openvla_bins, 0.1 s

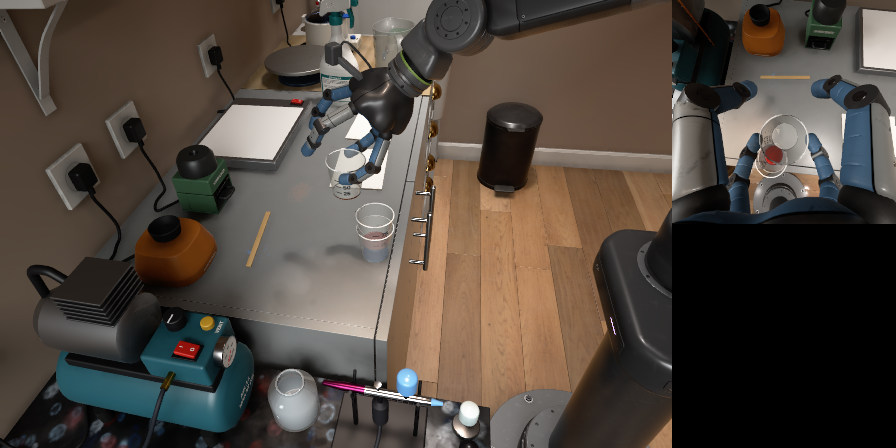R -6 -114 695, -64 52 57, 62 -9 78, 83, tips 0 -49 146, 50 0 147, 0 50 146, -50 -1 147. Camera 567, -7 -75 -66

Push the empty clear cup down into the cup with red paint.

129 128 127 128 128 128 137 128 128 128 128 128 128 128 128 128 128 128 128
